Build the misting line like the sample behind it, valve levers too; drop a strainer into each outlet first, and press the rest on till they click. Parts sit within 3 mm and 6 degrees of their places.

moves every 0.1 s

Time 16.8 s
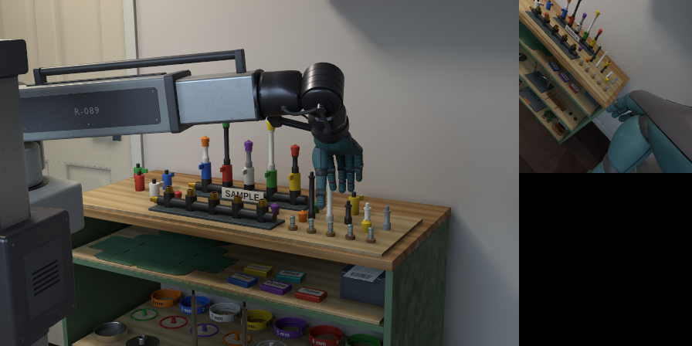C513 R534578553500600500532500595093t515490622i521603619m504605623r487605619l472601598e503529530

R500500501
hold
Ri501500500r500493502l500498501
Ri502500500m501500500r500464501l501481507
Rm502500500r501442485l504457503
Rm502500500r503439464l509440482
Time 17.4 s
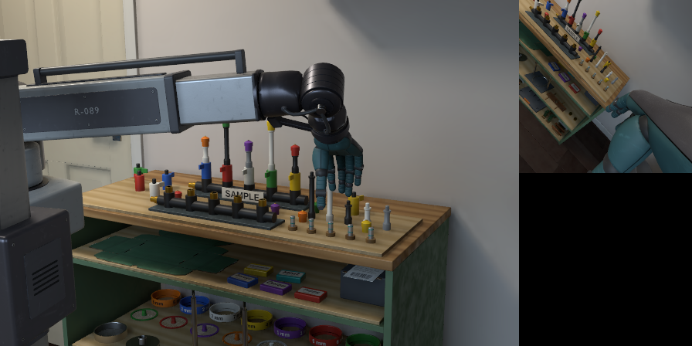C513 R534578553500600500532500595093t515490622i523603619m505605623r487570620l473581605e503529530

Ri501500500r504462462l509452467
Rr503484472
Rr501496490l502495487
Rr500499494l502498494
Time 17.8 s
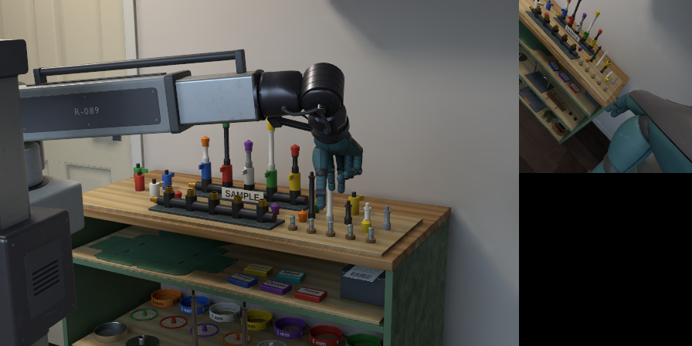C513 R534578553500600500532500595093t515490622i524603619m506605623r491532581l481534574e503529530

R502502508t500504500i500497501m500496500
R506506518500501500500t500507500i500494502m500493500r500500497
R511510529500502500500t500510500i500491503m500490500
R515514538500502500500t500511500i500492502m500489500
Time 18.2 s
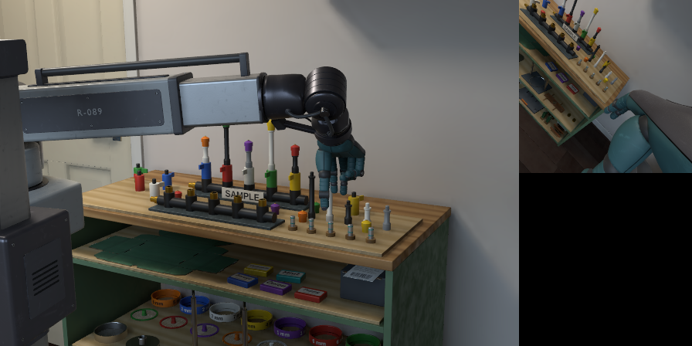C513 R536580560500600500533500594086t515497622i524598621m506598623r491532579l482532571e505532536

R516517544500502500500t500511500i500491502m500489500
R517518546500503500500t500511500i500491501m500489500
R517518546500503499500t500510500i500490501m500489500
R517518545500503499500t500507500i500489500m500489500
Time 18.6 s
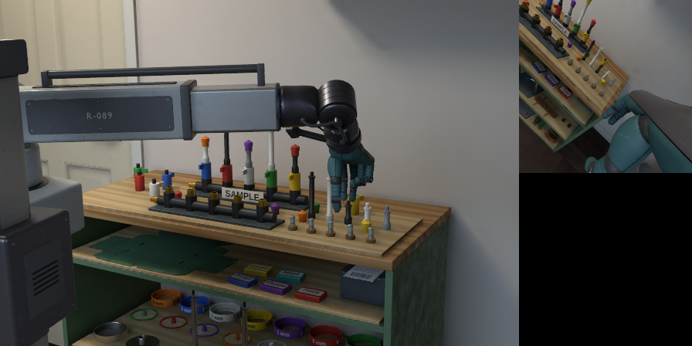C513 R543588579500600499536501593060t515510622i524586623m506584623r491532578l482532571e511538552

R517518545t500506500i500489500m500489500
R517518545501502499500t500505500i500489500m500489500
R517519545501503499500t500506500i500490500m500489500
R517519545500503500500t500507500i500495500m500495500
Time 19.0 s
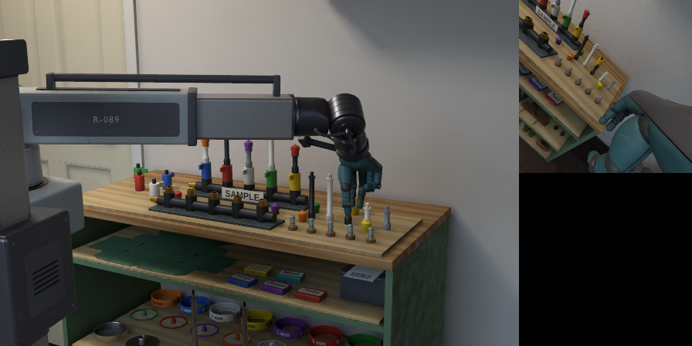C513 R550596598500600500540500592039t515517622i524572623m506570623r491532578l482532571e518545568

R517519545500503500500t500507500i500494500m500496500
R518519545501503499500t500507500
R517520545501503499500t500504500i500497500
R517521545
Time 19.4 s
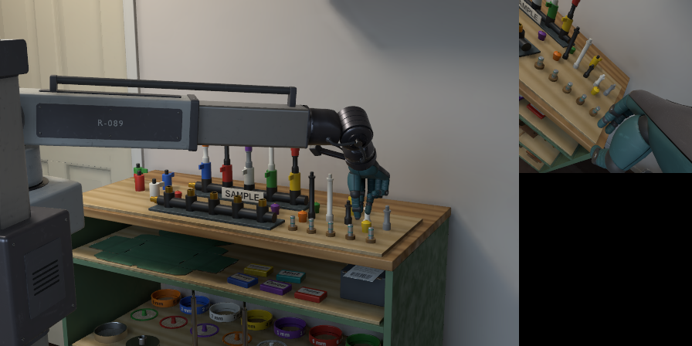C513 R557605617500600500543500590026t515525622i524567623m506567623r491532578l482532571e524552585

R517521544500502499500t500508498i499496499m500496499r500499498l501500499
R516522543500503499500t500503500i500500499m501500500r500500499l501500500
R514521537i500501500m500501500
R511519528500502500500
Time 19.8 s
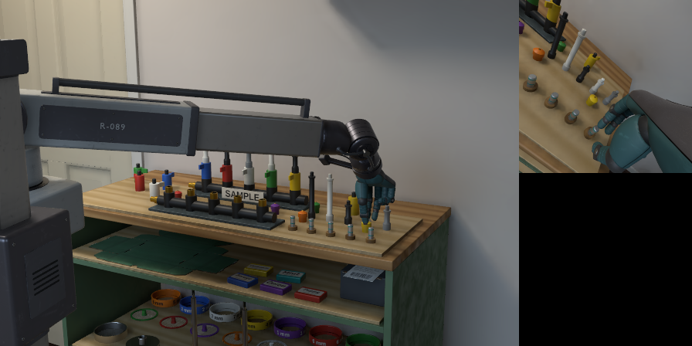C513 R563614635500600500546500589022t515529622i524566622m506566623r491532578l482532570e531560600

R506514516m500501500
R502506506
hold
hold
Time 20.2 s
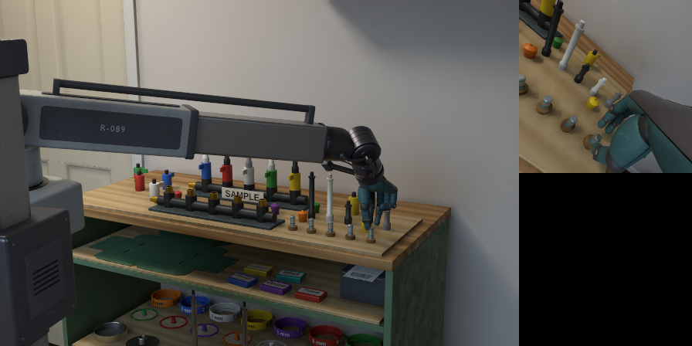C513 R565618639500600500547500588023t515528622i524567623m506567623r491532578l482532570e532564604

R500501501t500501500
R500508502501500499500t500505500i500496500m500496500
R499514502t500506500i500495500m500495500
R499511501t500506500i500494500m500495500
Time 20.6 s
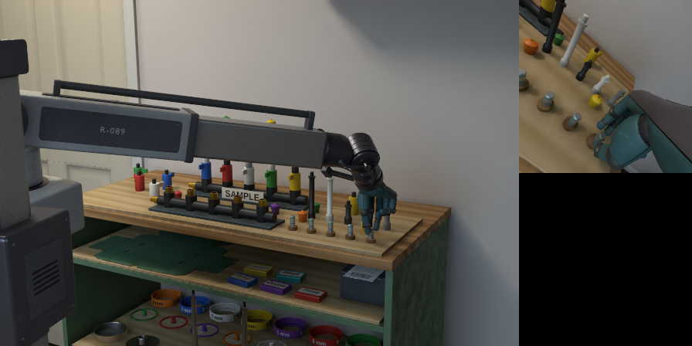C513 R565622639501600500547499588015t515533622i524563623m506563623r491532578l482532570e532567604

Rt500505500i500495499m500495500
Rt500504500i500495499m500495500
Rt500501499i500499500m500499500
Rt500506498i500499500m500498499r500499498l500500499
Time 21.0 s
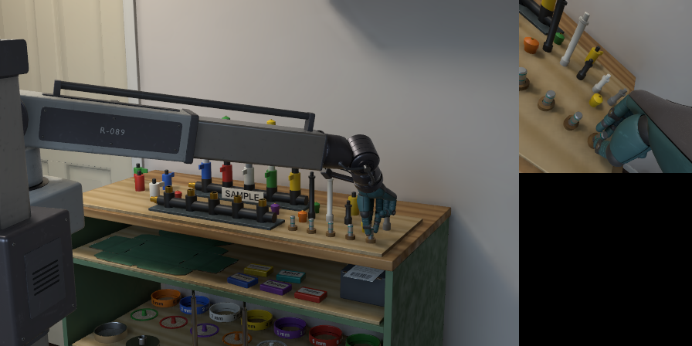C513 R565622639501600501547499588008t516536622i524559622m506560623r491532578l482532570e532568604

Rt500508497i499498500m500497498r500499496l501499496
Rt500504499i500499500m500498499
Rt500504498i500498499m500495498r500499496l502499496
Rt500506498i500497499r500499496l502500496
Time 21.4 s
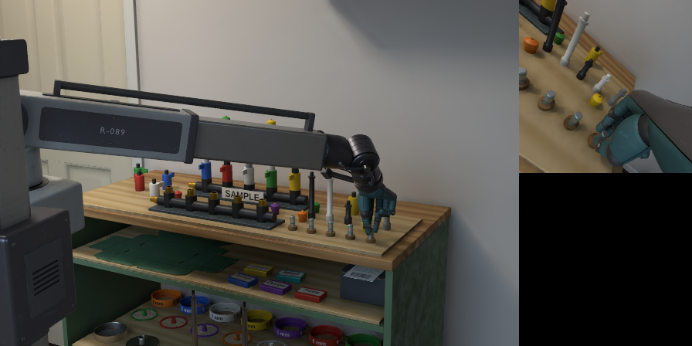C513 R565622639501600501547499588006t516538622i524558622m507559623r492530574l483531565e532567604

Rt500507498m499494498r500499496
Rr500499496l501500497
Rr500499496l501500497
Rr500499496l500500497
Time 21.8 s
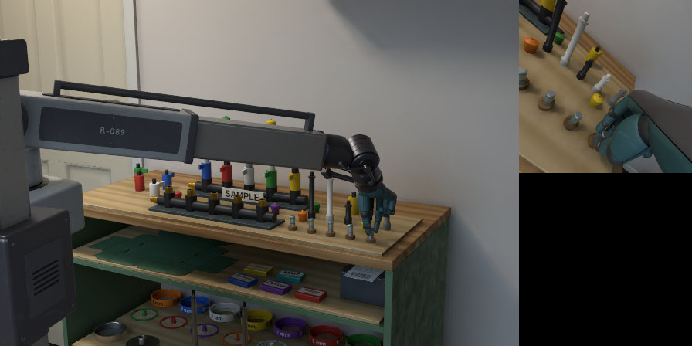C513 R565622639501600501547499588005t516538622i524557621m506559623r492529570l483531561e532567604

Rr500499496l500500497
Rr500499496
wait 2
Rr500501498
hold
R500499502
Rr500500497l501500500
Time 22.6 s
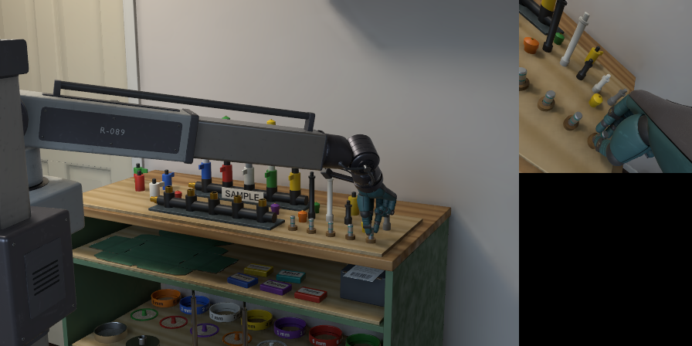C513 R565622640501600501547499588005t516538622i524557621m506559623r492529566l483531558e532567604

hold
hold
R499498501
R499495501
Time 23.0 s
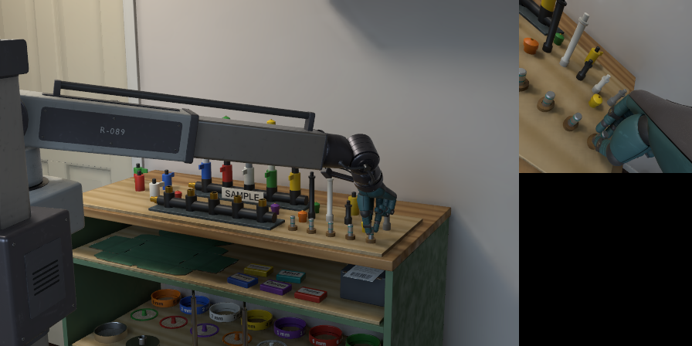C513 R565622640501600500547499588005t516538622i524557621m506559623r492529565l483531557e532567604

R500490501
R499486501
R494481504t499506498
R486477509
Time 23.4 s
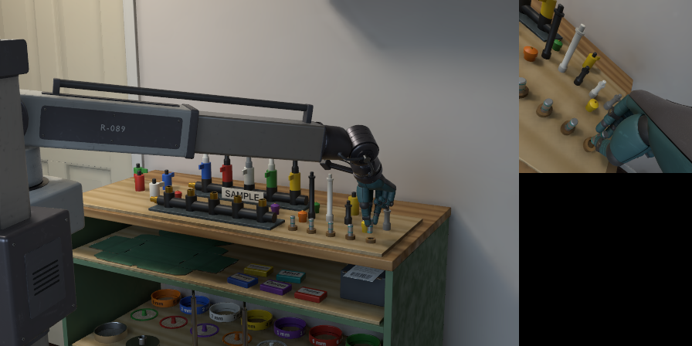C513 R564616640501600501547499588005t516538622i524557621m506559623r492529565l483531557e530562605

R475477516
R464479522
R459482526t499507497m500494497
R457486527t499508497i499497500
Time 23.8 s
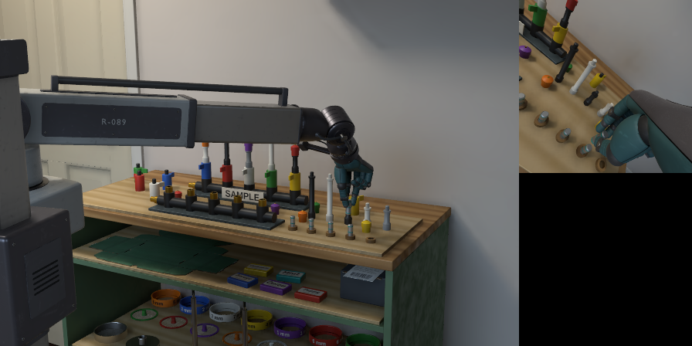C513 R550606648501600500547499588005t516538622i524557621m506559623r492529565l483531557e517554611

R456490527t499509496m500493497
R456492527t499510496i499497499
R457493527
R457495527l500501500
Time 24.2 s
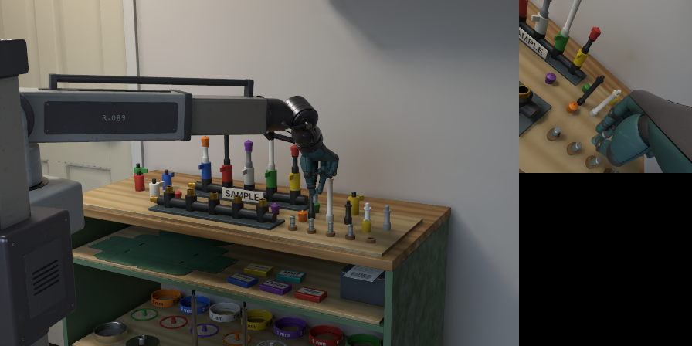C513 R530602659501600500547499588004t515539622i523556621m506559623r492529565l483531557e499550620

R456496527
R456498527
R456500527
R458502527
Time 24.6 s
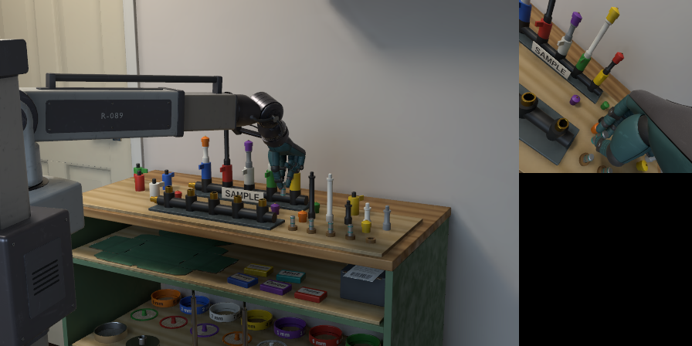C513 R511601670501600501547499588004t515539622i523556621m506559623r492529564l483531557e481549628

R466506522
R476508515
R488506508
Rt499505498i500499500m500494498
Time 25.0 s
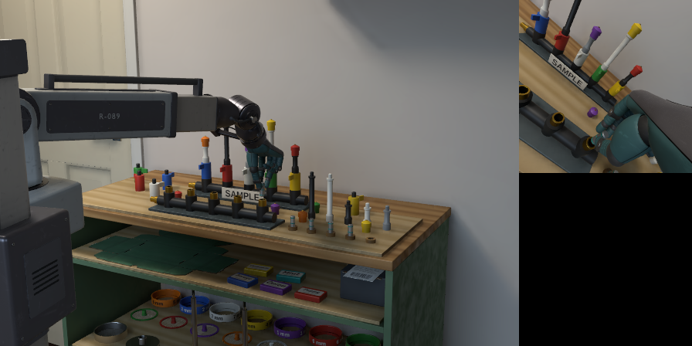C513 R500604677501600501547499588004t515539622i523556621m506559623r492529564l483531557e471551633

hold
Rm500494497
Rt499506498
hold
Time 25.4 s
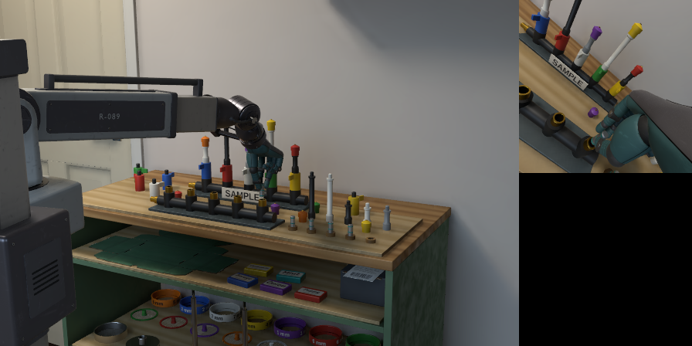C513 R500604677501600501547499588005t515538622i524556622m506559623r492529564l483531557e472551633

hold
R501501500499500500500t499508498
Rt499508497
hold
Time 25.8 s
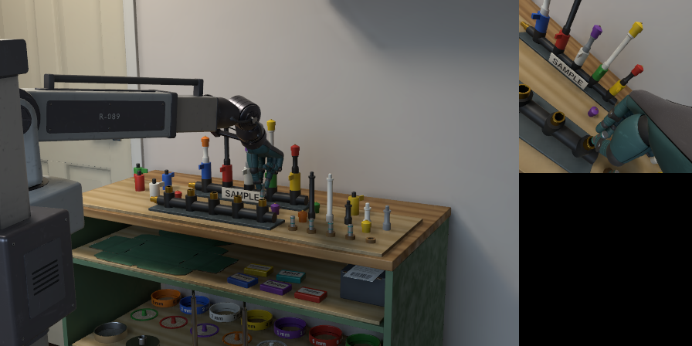C513 R500604676501600500547499588005t515538622i524556622m506559622r492529564l483531557e472552633

Ri499498500
Rt500508497m500493497
R500500500501500500500
R500502499503500499500
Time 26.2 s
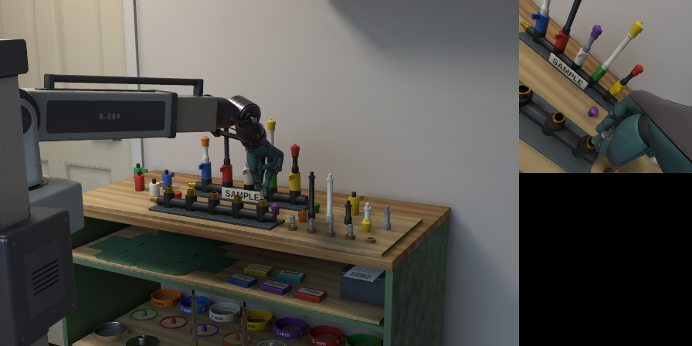C513 R500604676501600501547499588005t515538622i523556622m507559622r492529564l483531557e472552633

R500505499504500499500t499507498i500499500m499494498
R500509500t499506498
R500511501
R500512501
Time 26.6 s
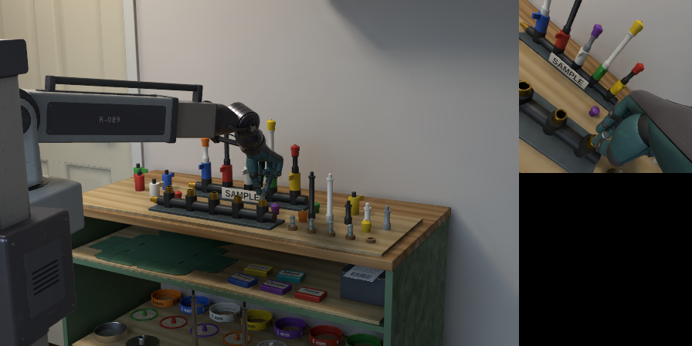C513 R500607676502600504547495588005t515538622i523556622m506558623r492529564l483531557e471555631

R500509501
hold
hold
R501500500
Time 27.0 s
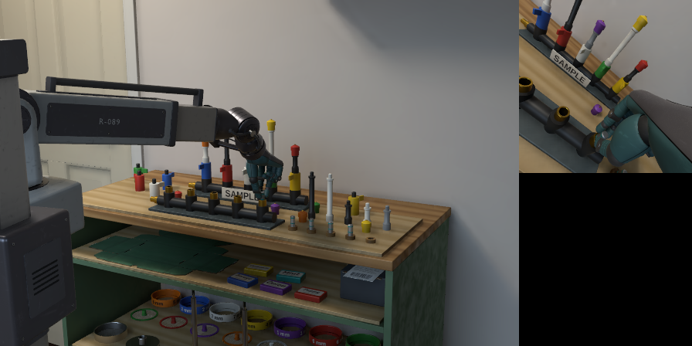C513 R500610676502600504547495588005t515538622i523556622m506558623r492529564l483531557e471557631

hold
Rt500503499m500497499
R500499501t499500500i500501500m500499500r500500499
R500498501t500499500m500501500r500500499
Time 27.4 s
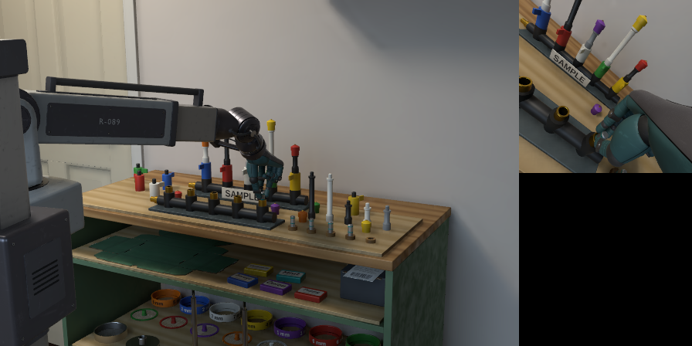C513 R500609676502600504547495588006t515537622i523556622m506559623r492529564l483531557e471557631

R500498501r499500500
R500497500t500499499i500501500m500501499r499500500
R500495500t500499500i500502501m500501500r501500500
R500490501t500495500i500506501m500505500r500500501l500500501
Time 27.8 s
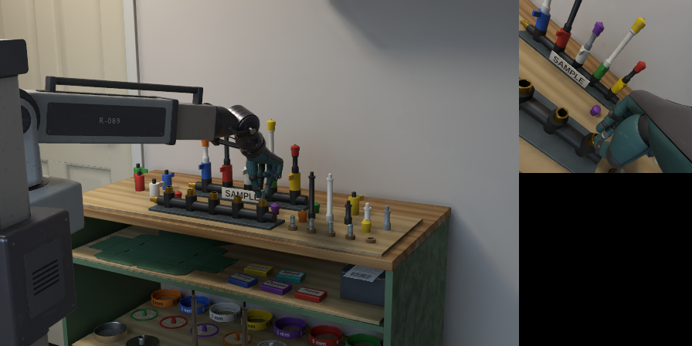C513 R500608676502600504547495588009t515535622i523558622m506560623r492529564l483531557e471556631

R500484501t500493500i500508501m500508500r500500505l500500506
R506484497m500505500r499501510l500500509
R515489492l500501510
R524497486499500501500r499502506l500501505
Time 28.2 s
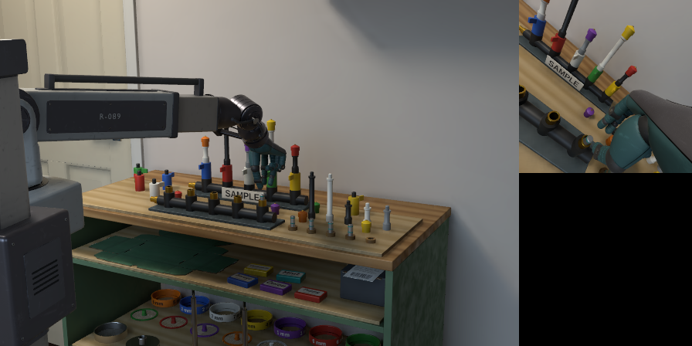C513 R503602674502600504547495588022t515529622i523566623m506567623r492529573l482531565e474551630

R532505481498500501500r500501503l500501502
R537511479r500501503l500501502
R537515478499500500500i500501500
R535518479498500500500l500500504
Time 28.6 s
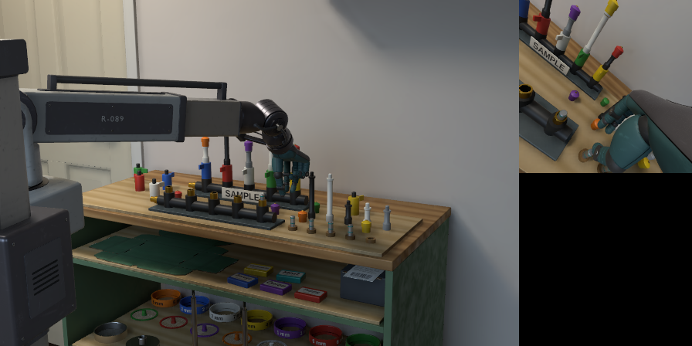C513 R517606666501600502547498588023t515529622i523566623m506567623r492531577l482533568e487554624

R534520480l500500503
R528521484
R519519489499500500500
R511513494
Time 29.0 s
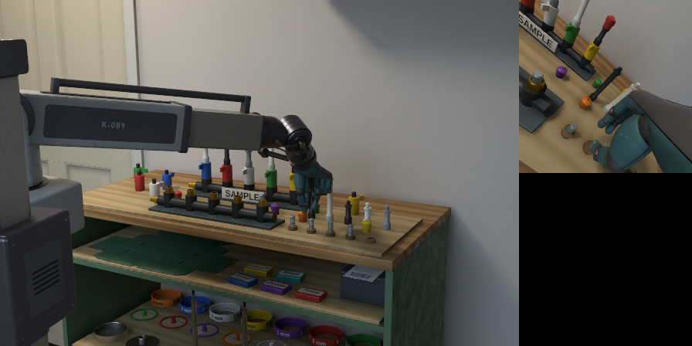C513 R530614659500600501547499588023t515529622i523567623m506567623r492531578l482532570e499561619

R504506498
hold
hold
hold
hold
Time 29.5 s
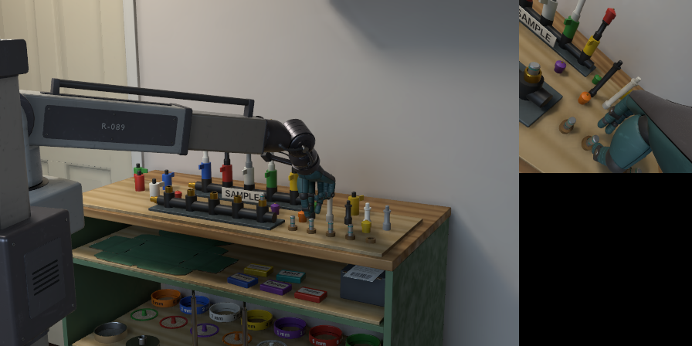C513 R531616658501600500547500588023t515529622i523567623m506567623r492531578l482532570e500562619

R500508501t500501500i500495499m500498500
R500514501t500505500i500492499m500495500
R500514502499500500500
R500511501t500504500m500495500
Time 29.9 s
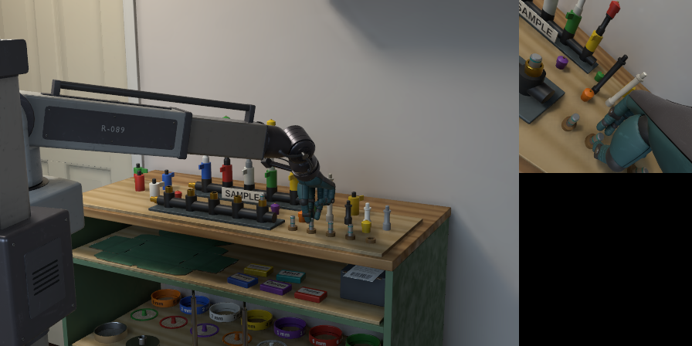C513 R531620658501600500547500588014t515532622i523560622m506563623r492531578l482532570e500565619

R500507501t500504500i500497499m500495500
Rt500504500m500495500
Rt500504500
Rt500499500i500502501m500499500
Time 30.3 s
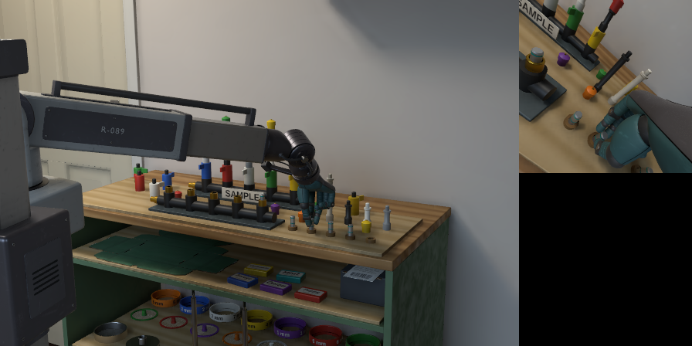C513 R531622658501600499547500588007t515535622i523557621m506558623r492531578l482532570e500567619

hold
hold
Ri500498500
Rt500504499i500499500m500497499
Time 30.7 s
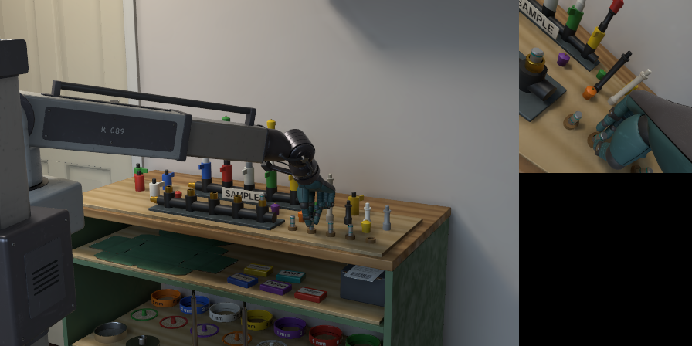C513 R531622658501600499547500588010t515534622i523559622m506558623r492531578l482532570e500567619

Rt501509497i500498499m500495498r500500497l501500498
Rt501512496i499497499m500494497r500499496l501499496
Rt500506498i500499499m500496498r500499496l502499496
Rt500506498i500498499m500495498r500499496l501499496
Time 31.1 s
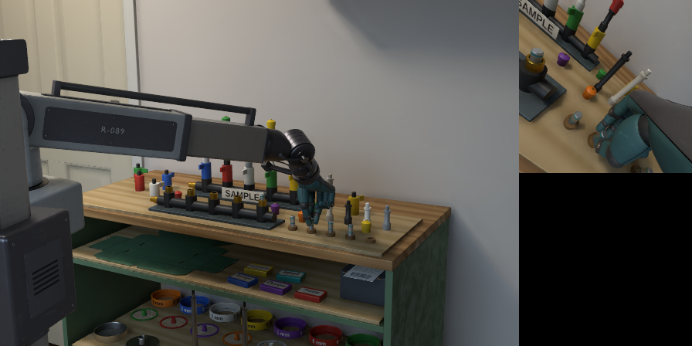C513 R531622658501600499547500588005t516537621i523558622m506557623r492530575l483531567e500567619

Ri500497500r500499496l501499496
Rt500507498r500499496l501499496
Rr500499496l501500496
R500498501r500499496l501500497
